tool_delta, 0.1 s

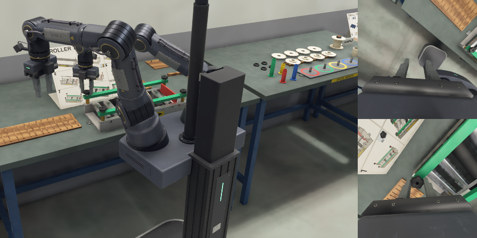R -381 859 1741, 0 100 -1, 98 0 -18, 32. L -433 649 1296, 0 100 0, 46 0 89, 43. Base. Camera 981, 3 49 87, 100 -6 0

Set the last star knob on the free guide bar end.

R500500502500500500492 L500500500 B500500500
